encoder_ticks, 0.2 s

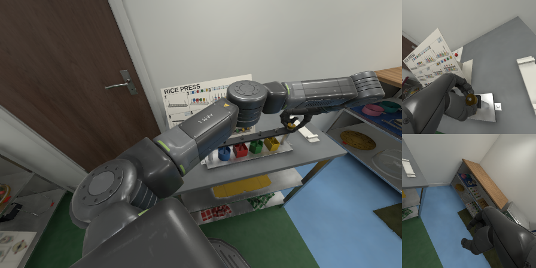R joints 140 71 -104 103 -89 82 -148, 475 -372 322, 0 0 -100, 100 0 0, 12, tips 14 28 125, 15 66 126, 6 43 74, -10 41 66, -22 39 60. L joints 99 6 -93 45 63 -112 121, 634 162 128, 0 0 -100, -3 -100 0, 23, tips 15 -27 125, 24 -65 126, 6 -65 126, -10 -40 66, -21 -39 59. Torso joints 229. Base. Head 50 41. Camera 98 62 520, 42 58 -70, 76 -64 -8
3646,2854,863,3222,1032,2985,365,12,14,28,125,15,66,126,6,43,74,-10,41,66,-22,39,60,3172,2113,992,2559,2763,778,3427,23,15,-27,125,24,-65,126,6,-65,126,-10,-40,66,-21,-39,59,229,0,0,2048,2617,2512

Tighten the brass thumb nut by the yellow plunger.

3646,2854,863,3223,1032,2985,365,12,15,28,125,15,66,126,6,43,74,-10,41,66,-21,39,59,3187,2212,974,2760,2742,866,3312,8,15,-33,123,23,-62,125,6,-62,124,-10,-40,63,-21,-39,56,229,0,0,2048,2616,2512
